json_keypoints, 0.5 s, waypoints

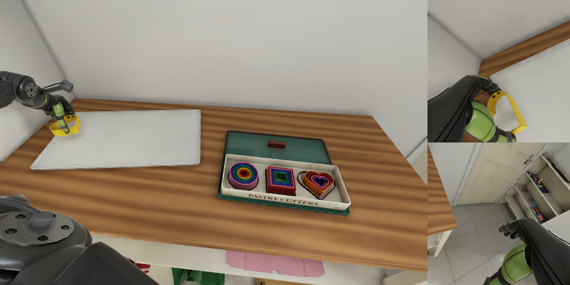R 328 -482 272, 1 0 -100, 87 -49 1, 96, tips 15 -12 123, 21 106 124, 4 106 125, -13 107 122, -28 104 102. L 319 778 81, 0 1 -100, -65 -76 -1, 77, tips 15 -1 125, 23 -93 126, 6 -92 125, -9 -40 59, -21 -41 54. Base. Head 30 44. Camera 90 42 522, 62 36 -69, 50 -87 0
{"right": {"points": [326.7, -481.5, 391.6, 277.1, -453.5, 271.1, 378.5, -509.9, 272.1], "thumb": [15.0, -12.0, 123.1], "index": [21.1, 105.7, 124.2], "middle": [4.0, 106.3, 125.3], "ring": [-12.5, 106.7, 121.6], "little": [-28.1, 104.4, 102.2]}, "left": {"points": [318.6, 777.1, 201.0, 287.4, 741.1, 80.7, 350.3, 814.6, 81.3], "thumb": [14.9, -0.9, 125.1], "index": [23.4, -92.8, 125.7], "middle": [6.0, -92.4, 125.3], "ring": [-9.5, -40.1, 59.1], "little": [-21.1, -40.8, 53.5]}, "base": [0.0, 0.0, 0.000], "head": [0.522, 0.768]}

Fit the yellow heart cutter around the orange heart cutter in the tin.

{"right": {"points": [326.7, -481.9, 391.3, 277.1, -453.8, 270.8, 378.4, -510.2, 271.8]}, "left": {"points": [350.3, 703.1, 221.0, 320.0, 675.7, 101.0, 380.0, 731.3, 101.1], "thumb": [14.9, -11.6, 125.8], "index": [23.5, -87.9, 126.4], "middle": [6.2, -85.7, 124.9], "ring": [-9.9, -41.5, 56.4], "little": [-21.3, -41.7, 51.1]}, "head": [0.523, 0.767]}
